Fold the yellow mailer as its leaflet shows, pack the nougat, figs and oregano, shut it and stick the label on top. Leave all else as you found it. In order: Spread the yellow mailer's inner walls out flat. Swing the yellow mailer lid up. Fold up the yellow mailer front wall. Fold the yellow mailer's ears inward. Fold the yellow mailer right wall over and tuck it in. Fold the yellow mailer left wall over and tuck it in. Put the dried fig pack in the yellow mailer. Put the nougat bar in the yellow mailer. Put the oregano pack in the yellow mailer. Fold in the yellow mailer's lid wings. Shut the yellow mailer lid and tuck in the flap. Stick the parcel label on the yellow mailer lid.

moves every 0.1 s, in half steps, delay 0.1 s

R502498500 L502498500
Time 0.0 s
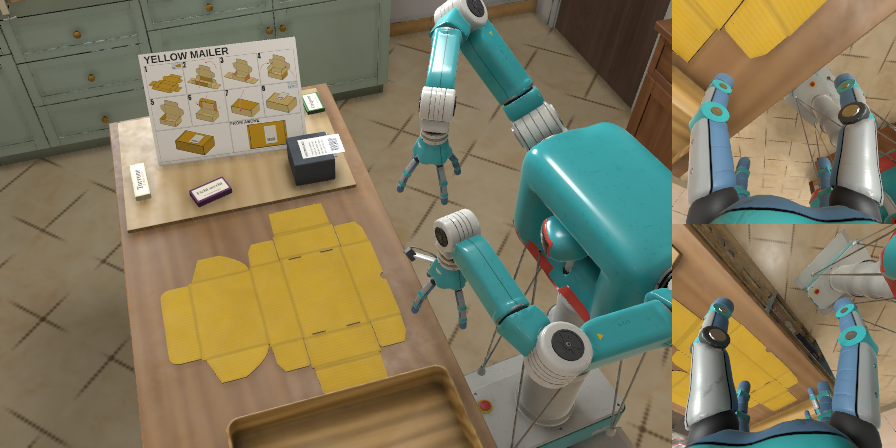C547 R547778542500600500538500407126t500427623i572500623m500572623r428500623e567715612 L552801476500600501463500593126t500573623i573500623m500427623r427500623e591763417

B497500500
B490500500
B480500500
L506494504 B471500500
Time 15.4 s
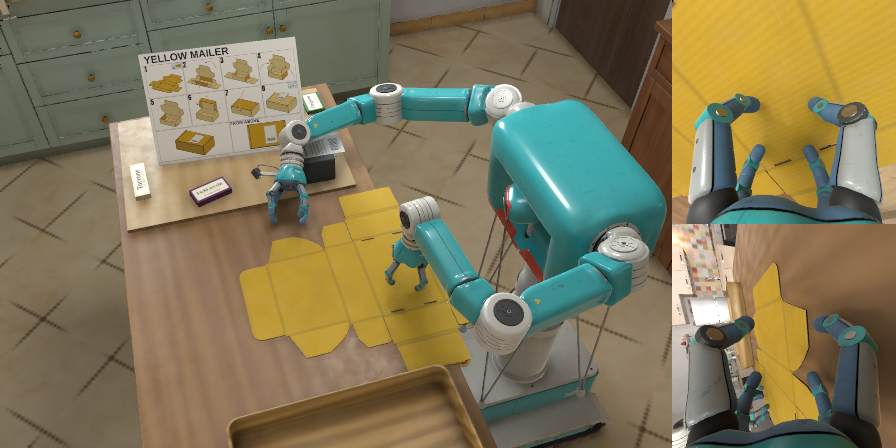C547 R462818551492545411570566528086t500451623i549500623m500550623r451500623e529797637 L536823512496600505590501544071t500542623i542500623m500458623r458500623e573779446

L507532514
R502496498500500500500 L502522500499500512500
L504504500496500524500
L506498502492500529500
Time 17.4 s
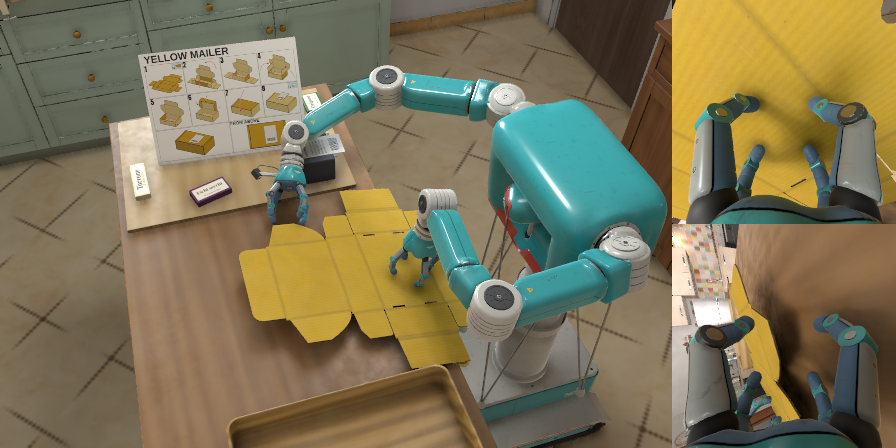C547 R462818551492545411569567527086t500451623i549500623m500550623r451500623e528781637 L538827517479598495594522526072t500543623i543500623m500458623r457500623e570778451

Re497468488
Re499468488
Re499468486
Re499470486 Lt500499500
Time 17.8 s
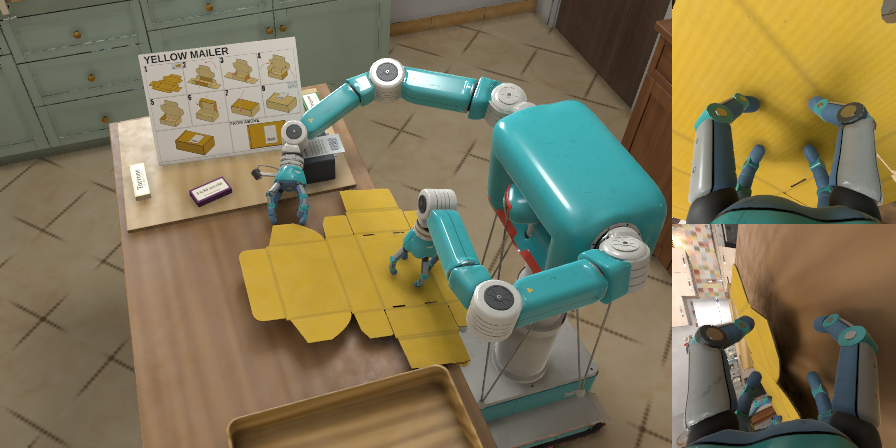C547 R462818551492545411570566527086t500451623i549500623m500550623r451500623e527774635 L538827517479598495594522526072t500543623i543500623m500458623r457500623e570778451

R502498500e499474484 Le500500500
R500500500500500500500e499484486
Re500494494 L500502500498500502500
hold
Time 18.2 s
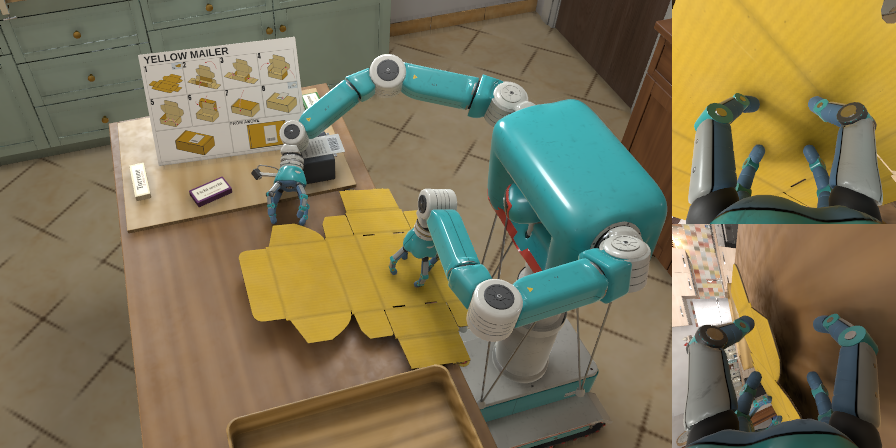C547 R462818551492545411570566527086t500451623i549500623m500550623r451500623e527770632 L538827517479598495594522526072t500543623i543500623m500458623r457500623e570778451

R502496502
hold
R504498496500500502500
R512504475509494507500
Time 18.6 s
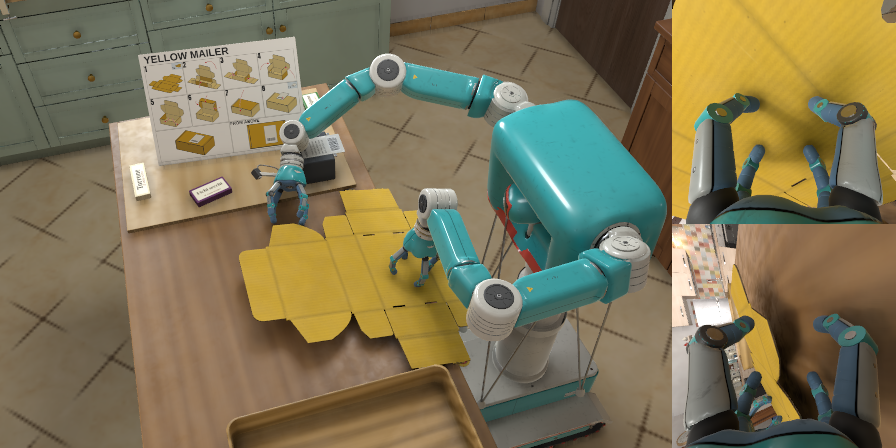C547 R462818551492545411570566527086t500451623i549500623m500550623r451500623e527770632 L538827517479598494594522526072t500543623i543500623m500458623r457500623e570778451

R521510455515488515500
R526506442509486515500
R528496442501488512500
R528490442495490510500
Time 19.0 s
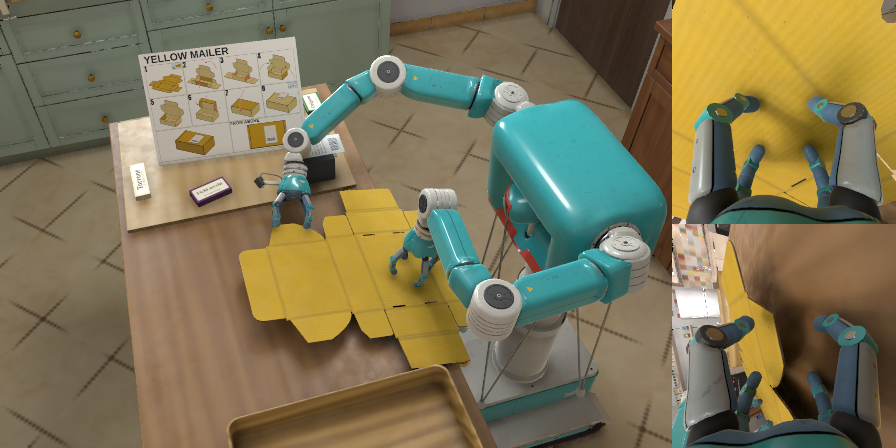C547 R467820541494550414560570537086t500451623i549500623m500550623r451500623e526769626 L538827517479598494594522526072t500543623i543500623m500458623r457500623e570778451

R526488446491492509500e499502484 L500502498500498500500
R520490465490494507500 L498502498503498490500t500499499
R511490483494496506500 L496502498505500482500
R506492494 L498502498503500486500i500500501
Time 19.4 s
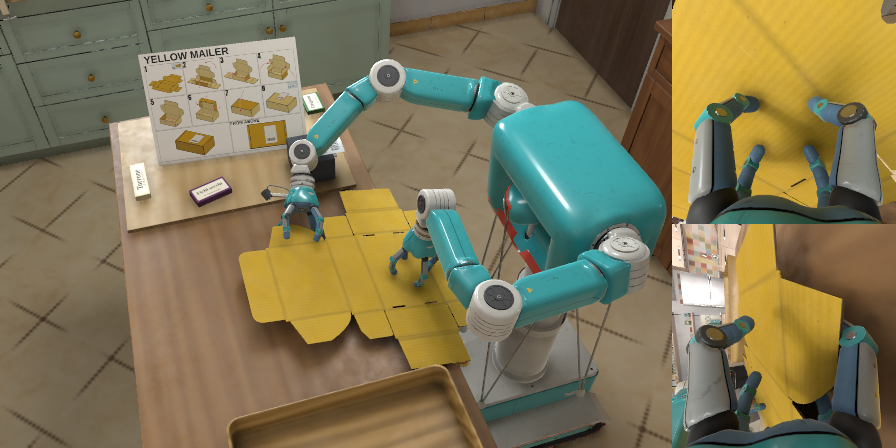C547 R472818532496545411554576536086t500451623i550500623m500550623r451500623e526769624 L538828517484599496595516527071t500542623i543500623m500458623r457500623e570779451

Lt500501500
Lt500501501
hold
Ri499500500
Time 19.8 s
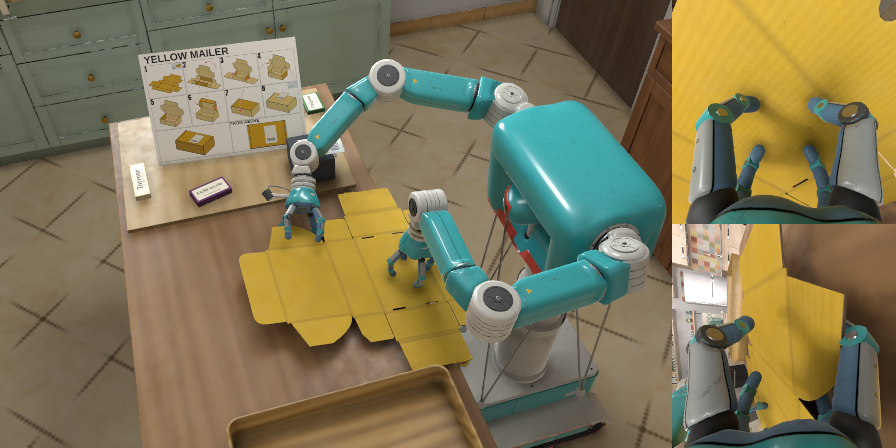C547 R472817531496545411553577536086t500451623i550500623m500550623r451500623e526769624 L538828517488599497596512527072t500543623i542500623m500458623r457500623e570779451

R502496500
L502490500498496504500t500492500i492500500m500508500r508500500
L502468502497490510500t500488500i488500500m500512500r512500500
Ri499500500 L500460506497482518500t500488500i488500500m500512500r512500500
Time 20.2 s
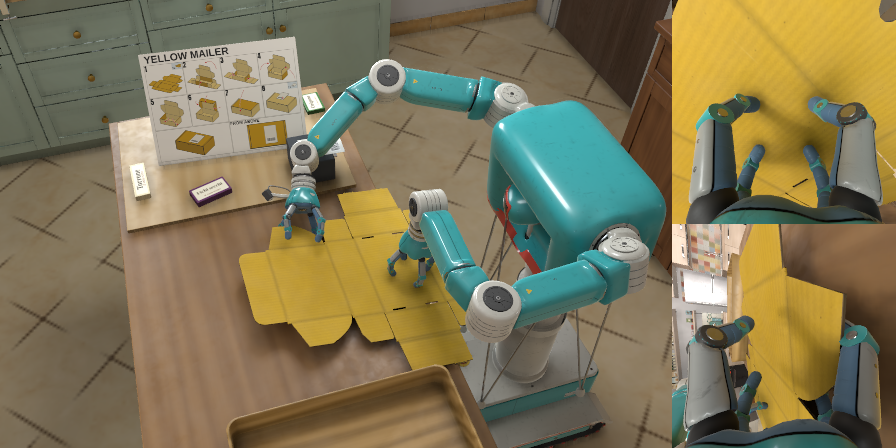C547 R472817531496545411553577536086t500451623i550500623m500550623r451500623e526769624 L538826517486599496595514528065t500539623i539500624m500461623r460500623e570777451

L498476506498476526500t500487500i487500500m500512500r512500500
Ri499500500 L494490506498474530500t500487500i487500500m500512500r512500500
L492494507500474532500t500487500i487500500m500512500r512500500
L494494506502474532500t500494500m500512500r512500500
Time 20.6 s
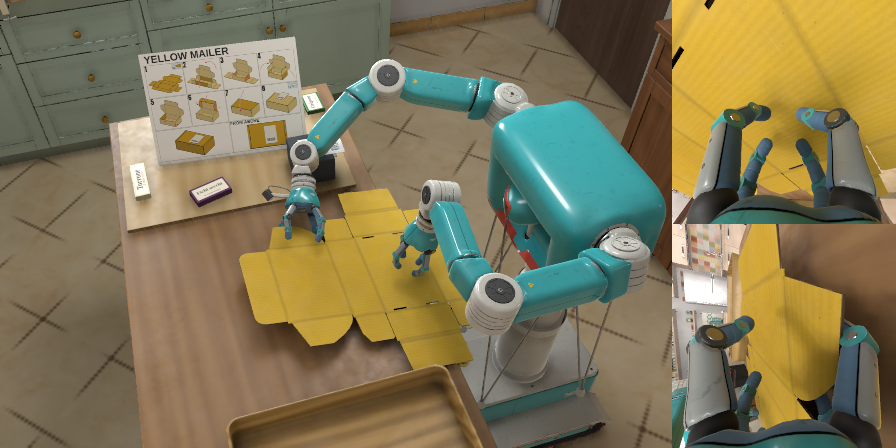C547 R472817531496545411553577536086t500451623i549500623m500550623r451500623e526769624 L537822518471595491586530542038t500525624i526500624m500473623r473500623e570774452

L494496506504474532500t500494500i493500499m500506500r505500500
L494496506504476532500m500505500r505500500
L494496506506476534500t500495498i494500498m500505498r505500498
L492496507508476534500t500491496i487500494m500513494r513500494
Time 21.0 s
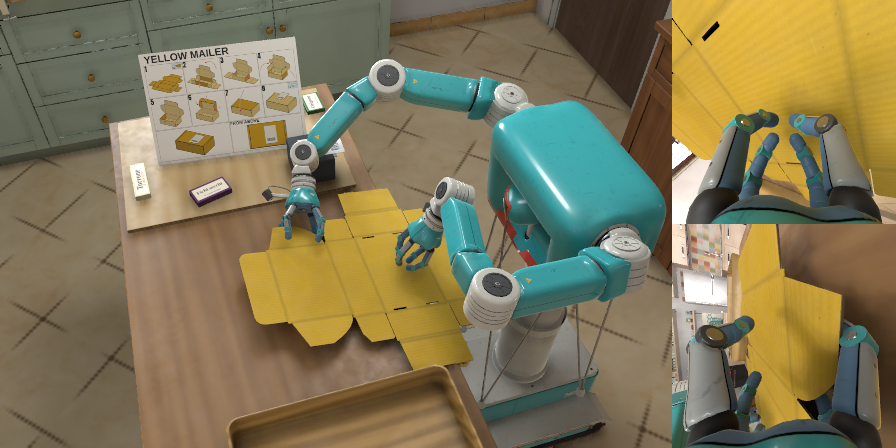C547 R472817531496545411553577536086t500451623i549500623m500550623r451500623e526769624 L534821519451586486566548558019t500516624i517500623m500483624r482500623e569774455

L494496506508478534500t500501500i499500500m500501500r502500500
L494496506508480536500r498500502e495488518
L492496507510480535500t500504502e496468526
L494498506512482533500e496466528
